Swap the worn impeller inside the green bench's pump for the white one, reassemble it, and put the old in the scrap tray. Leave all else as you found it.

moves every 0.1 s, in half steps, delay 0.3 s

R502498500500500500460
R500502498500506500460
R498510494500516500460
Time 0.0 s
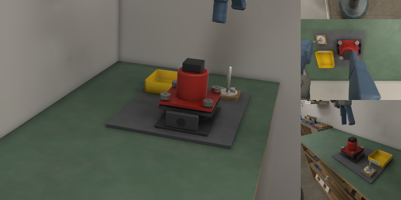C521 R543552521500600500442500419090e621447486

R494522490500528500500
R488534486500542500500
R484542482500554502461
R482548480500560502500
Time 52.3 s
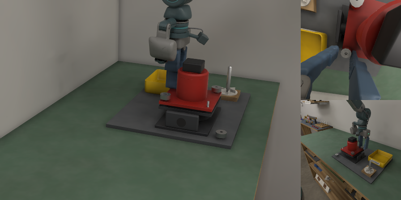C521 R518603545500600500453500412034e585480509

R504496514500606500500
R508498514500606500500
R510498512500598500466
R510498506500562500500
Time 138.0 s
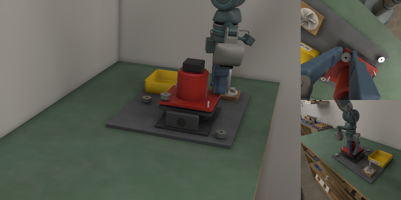C521 R549602535499600499510499401024e601463505

R504496512502394500500
R504496512502400502510
R504496508502438502500
R506496502502484500500
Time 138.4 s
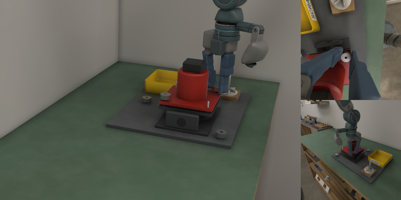C521 R551602537500600499578499437024e601463506

R506498492500540500500
R502498486500584500500
R500498484500604500500
R496498486500606500500
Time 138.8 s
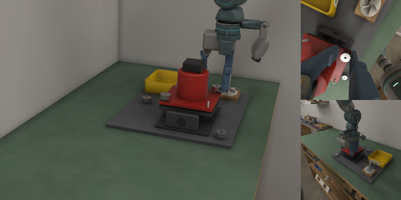C521 R551602539500600500598500479034e602463506

R492498488500606500500
R490498488500606500500
R490498490500606500500
R490496494500600500466
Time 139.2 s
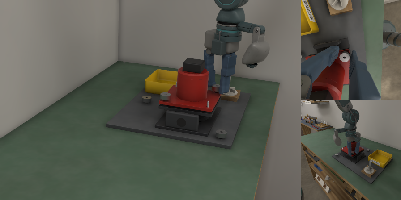C521 R551602536500600500562500421034e602463505

R494496500500562500500
R502498504500516500500
R508500506500460500500
R512498504500416502500
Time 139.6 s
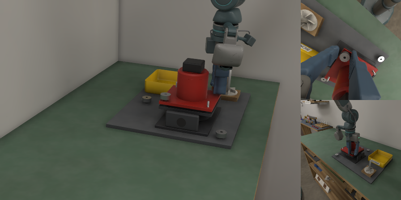C521 R548602534500600500490500401034e600463504

R512498508500396500500
R512498510500394500500
R510498512502394500500
R508498512502394500500
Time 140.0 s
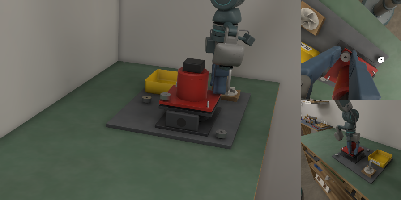C521 R549602535500600500511500401026e601463504

R504498514502394500500
R502498514502400500510
R504498508502436502509
R506498502502484502500
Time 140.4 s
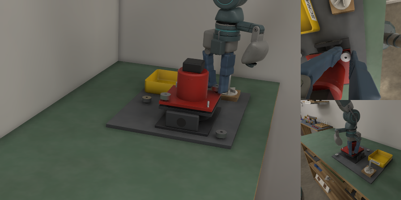C521 R551602537500600499578499437025e601463506

R506498494502540500500
R506498488502582500500
R504498486500604500500
R496496486500608500500
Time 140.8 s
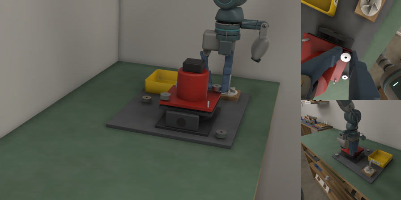C521 R551602539500600499598500478025e602463506

R492496486500606500500
R490498488500606500500
R490498492500606500500
R490498494500598500500
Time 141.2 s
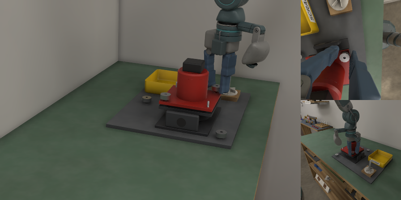C521 R551602536500600500562500421034e602463505

R494498496500562502500
R498498498500524502500
hold
hold
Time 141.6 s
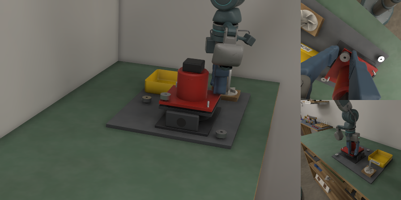C521 R549602534500600500490500400034e600463504

R504498502500498500466
R506498504500492500500
R508498506500456500500
R510498506500416500500
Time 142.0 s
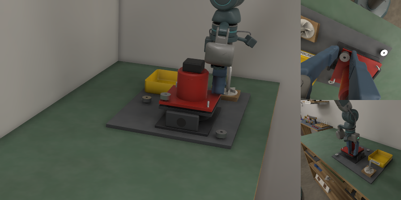C521 R548602534500600500480500402034e600463504

R512498508502398500500
R510498510502394500500
R508498510502394500500
R506498512502394500500
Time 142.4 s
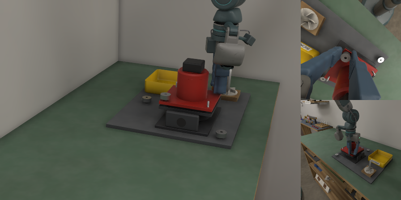C521 R549602535500600499511499401025e601463505

R502498512502394500500
R500498512502400502510
R502498506502438502509
R506498500502484500500
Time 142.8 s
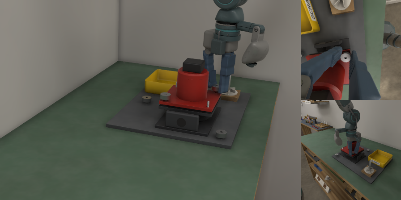C521 R551602537500600499578499437025e601463506

R506496492502540500500
R502496486500584500500
R498498484500604500500
R496498486500606500500
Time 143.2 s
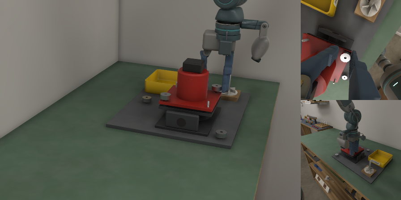C521 R551602539500600500598500479034e602463506

R494498488500606500500
R492496490500606500500
R490498490500606500500
R488498494500598500466
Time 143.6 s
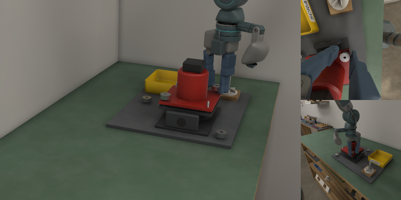C521 R551602536500600500562500422034e601463505

R494498498500562500500
R502498504500516500500
R508498502500460500500
R512498504500416500500
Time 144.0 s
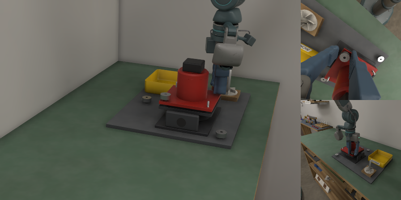C521 R549602534500600500490500400034e600463504

R514498508502396502500
R512498510502394502500
R510498512502394500500
R508498512502394500500
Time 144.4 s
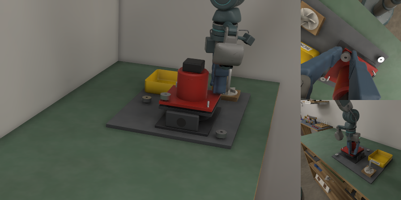C521 R549602535500600499511499401025e601463505

R504498514502394500500
R502498512502402500510
R504498508502438500509
R506498502502484500500
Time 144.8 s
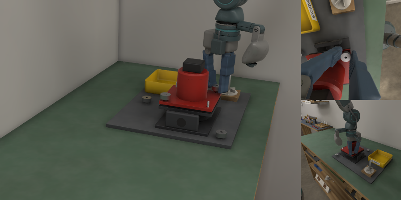C521 R551602537500600499578500438025e602463506

R506498494502540500500
R504496488502584500500
R500496484500604500500
R494498484500606500500
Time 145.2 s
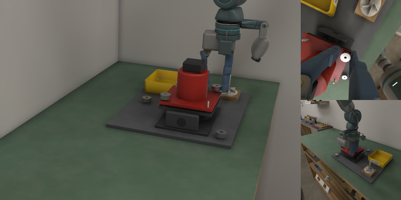C521 R551602539500600499598499479034e602463506

R492498486500606500500
R490498490500606500500
R490496492500606500500
R490498494500600500466
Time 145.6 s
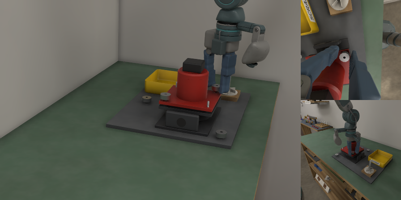C521 R551602536500600500562500422034e601463505

R494498498500562500500
R502498504500516502500
R508498506500460502500
R512498504500416500500
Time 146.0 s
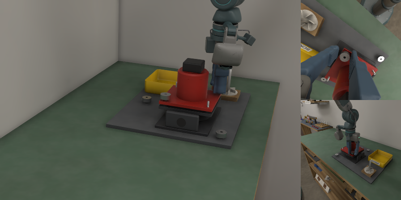C521 R549602534500600500490500401034e600463504

R512498506500396500500
R510498510500394500500
R510498510502394500500
R506498512502394500500
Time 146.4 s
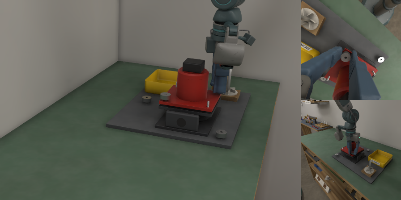C521 R549602535500600500511500401025e601463504

R504498512500394500500
R502496512500402500500
R500494508500438502500
R500490502
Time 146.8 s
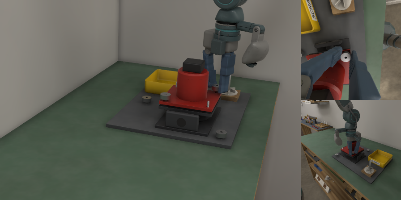C521 R551602537500600500578500438025e601463505

hold
R500494500
R500496500502500500500
hold
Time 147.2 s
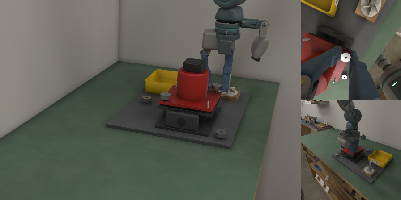C521 R551601539500600499598500480025e602463506

hold
R500480500
R502464500
R508456504500506502500
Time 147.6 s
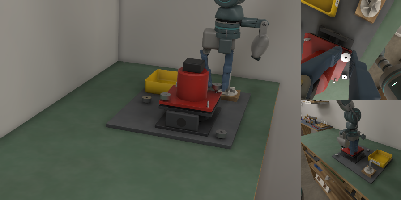C521 R551601539500600500598500481025e602463506

R516464508500510500500
R528488518500518500500
R540514527500526500500
R549536533500532500500
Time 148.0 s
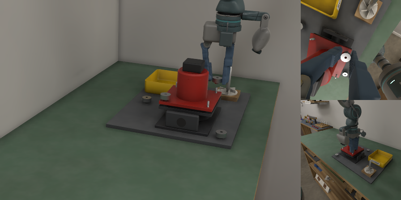C521 R551595539500600500598500479025e605460504

R555548535500534500500
R548562529500528500500
R532572520500520500500
R516572508500510498500
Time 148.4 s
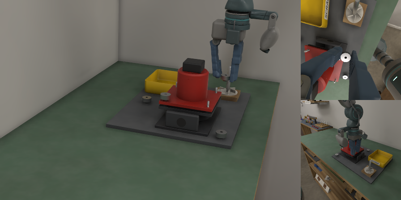C521 R559597545500600500593500462025e608460508

R506562502
R502542498502500500500
R502526498
R502510498
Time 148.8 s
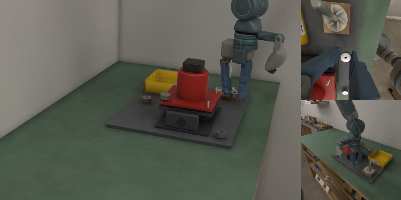C521 R566613550500600499585499448025e604467517

hold
hold
R502504498500500500512
hold
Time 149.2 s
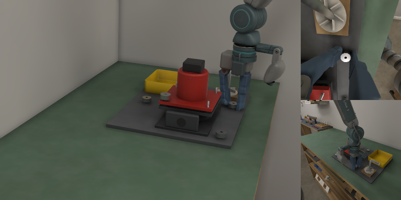C521 R566619550500600500585500448025e601471519

hold
hold
hold
hold
R502500498
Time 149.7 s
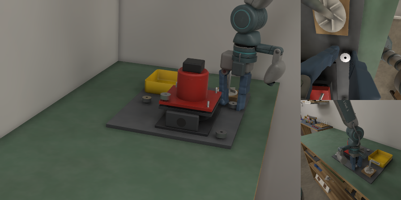C521 R566619549500600500585500448038e601471519

R504496496
R506494496
hold
hold
R500496498
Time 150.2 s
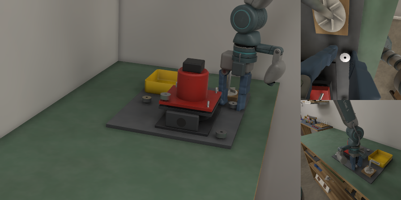C521 R566619549500600500585500448037e601471519

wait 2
R502482498
R502464498
R502440498
R502424500
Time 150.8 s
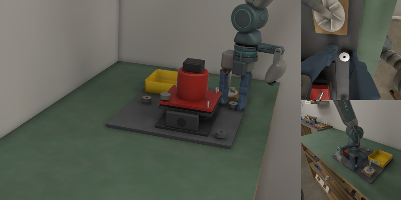C521 R567618549500600500585500448037e602470519

R502408498
R502398498
R498398498500502500500
R494406494500504498500
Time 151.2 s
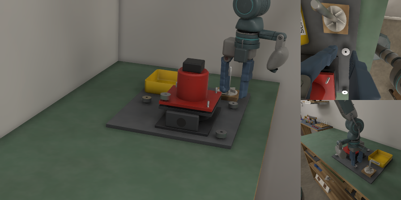C521 R567607549499600500585501448037e607463514

R478418486500514498500
R460430473498524500500
R441454461498536500500
R427474453500546500500
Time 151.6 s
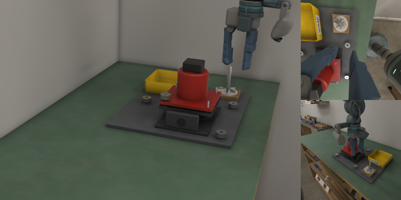C521 R566587549500600500585500447037e617454505

R417486447500550500500
R413486445500552500500
R413486443498554502500
R415486443498554502500
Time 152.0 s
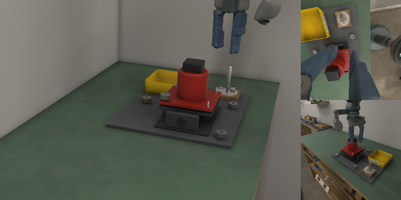C521 R554576542500600500569500427037e616452499

R415486445500554502500
R415486447500552502500
R421486449500550502500
R431490455498544502500
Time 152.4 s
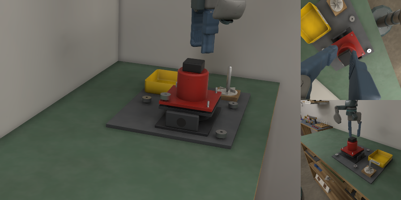C521 R535574530500600500535500406037e606456495

R445500463498536502500
R460510473500526502500
R480522488500514502500
R494526496
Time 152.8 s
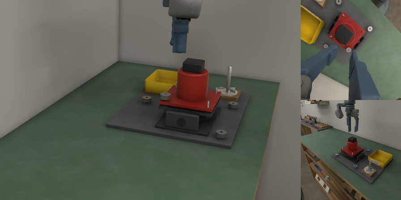C521 R518571519500600500500500400037e597461491

R502516502
R504504500500500500500
R504498500
hold
